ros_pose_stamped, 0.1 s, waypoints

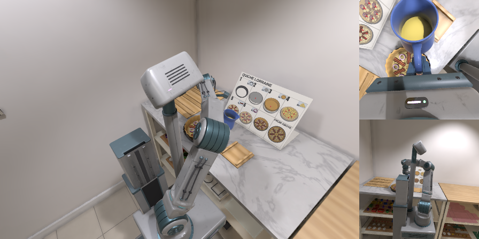R -153 453 172, 18 14 -97, 63 -78 0, 13. Base. Camera 358 -87 820, -64 40 -65, 60 79 -10
pose: {position: {x: -0.1532, y: 0.4535, z: 0.1716}, orientation: {x: -0.937, y: -0.329, z: -0.109, w: 0.037}}
gripper: {position: 0.0126}
base: {forward: 0.0000, left: 0.0000, turn_left: 0.000}

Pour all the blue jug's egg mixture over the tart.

pose: {position: {x: -0.2433, y: 0.4340, z: 0.1516}, orientation: {x: -0.953, y: -0.291, z: -0.084, w: 0.024}}
gripper: {position: 0.0003}
base: {forward: -0.0001, left: 0.0000, turn_left: 0.000}
